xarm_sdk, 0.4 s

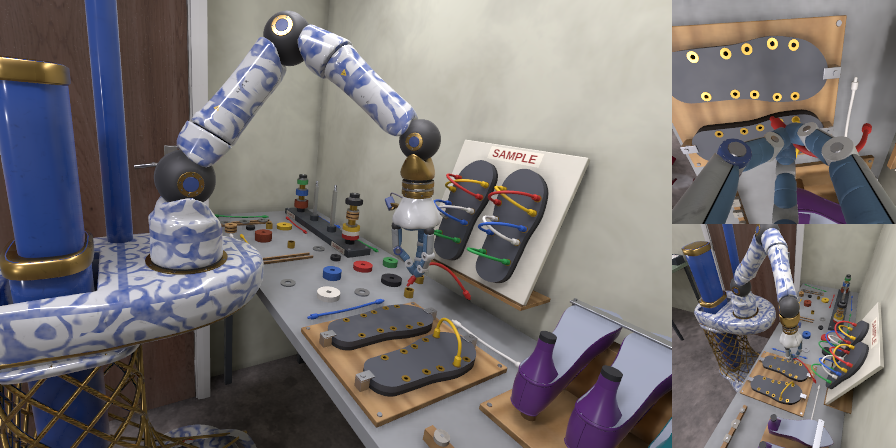R 448 -262 162, 10 -6 -99, 83 -55 12, 0, tips 0 -1 146, 7 5 149, -6 6 149. Base. Camera -55 -769 451, 50 82 -29, 86 -49 9
arm.set_servo_cartesian([448.2, -261.6, 161.7, 173.4, -0.1, 56.6])
arm.set_gripper_position(0)
arm.move_thumb(0.0, -0.6, 146.2)
arm.move_index(7.1, 4.8, 148.7)
arm.move_middle(-6.3, 5.8, 148.7)
base.move(0.0, 0.0, 0.0)

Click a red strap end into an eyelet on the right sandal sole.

arm.set_servo_cartesian([448.4, -277.7, 158.3, 170.5, -0.2, 44.5])
arm.set_gripper_position(378)
arm.move_thumb(0.0, 34.2, 115.6)
arm.move_index(-37.0, -21.2, 97.9)
arm.move_middle(36.5, -20.8, 97.9)
base.move(-0.1, 0.0, 0.0)
